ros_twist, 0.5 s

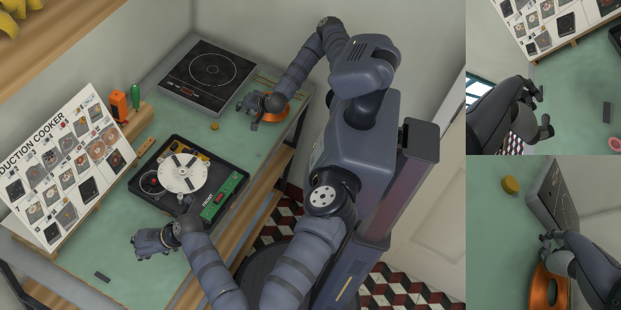R 352 -389 851, -13 -38 -91, 93 -38 3, 0, tips 32 78 95, 29 112 121, 6 40 64, -10 37 59, -22 37 55. L 490 311 963, 0 0 -100, -100 -7 0, 14, tips 18 -26 107, 17 -67 108, 6 -44 74, -10 -40 66, -21 -39 59. Base. Camera 209 910 2253, 9 -61 -79, -96 -25 8

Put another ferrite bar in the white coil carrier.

right_twist: {linear: {x: -0.009, y: 0.079, z: 0.001}, angular: {x: 0.00, y: 0.00, z: 0.00}}
right_gripper: {position: 0.000}
right_thumb: {thumb_x: 0.000, thumb_y: 0.000, thumb_z: 0.000}
right_index: {index_x: 0.000, index_y: -0.002, index_z: 0.001}
right_middle: {middle_x: 0.000, middle_y: 0.000, middle_z: 0.000}
right_ring: {ring_x: 0.000, ring_y: 0.000, ring_z: 0.000}
right_little: {little_x: 0.000, little_y: 0.000, little_z: 0.000}
left_twist: {linear: {x: 0.000, y: 0.000, z: 0.000}, angular: {x: 0.00, y: 0.00, z: 0.00}}
left_gripper: {position: 0.014}
left_thumb: {thumb_x: 0.000, thumb_y: 0.000, thumb_z: 0.000}
left_index: {index_x: 0.000, index_y: 0.000, index_z: 0.000}
left_middle: {middle_x: 0.000, middle_y: 0.000, middle_z: 0.000}
left_ring: {ring_x: 0.000, ring_y: 0.000, ring_z: 0.000}
left_little: {little_x: 0.000, little_y: 0.000, little_z: 0.000}
cmd_vel: {linear: {x: 0.000, y: 0.000}, angular: {z: 0.000}}
